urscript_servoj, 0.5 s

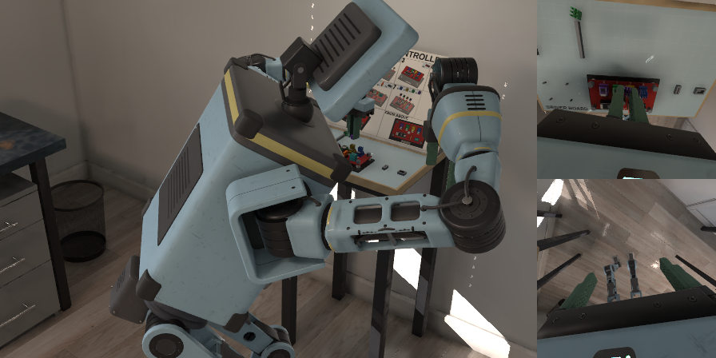R joints 135 31 -65 108 -66 116 -95, 411 -132 1102, 0 0 -100, 0 -100 0, 110. L joints -4 87 40 111 89 -95 55, 394 515 892, 1 0 -100, 59 -81 1, 11. Torso joints 350. Base. Camera -87 -1296 1757, 11 87 -48, 99 -12 0
servoj([2.3585, 0.5437, -1.1351, 1.8866, -1.1588, 2.0177, -1.6557]) # right
rq_move(0) # right
servoj([-0.0727, 1.5174, 0.7058, 1.9326, 1.5620, -1.6617, 0.9596]) # left
rq_move(230) # left
set_torso([0.350])
set_base([0.000, 0.000, 0.0000])

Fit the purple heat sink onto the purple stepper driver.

servoj([-0.0550, 1.2910, 0.7872, 2.0073, 1.4279, -1.8201, 1.0270]) # left
rq_move(241) # left
set_base([0.000, 0.000, -0.0001])
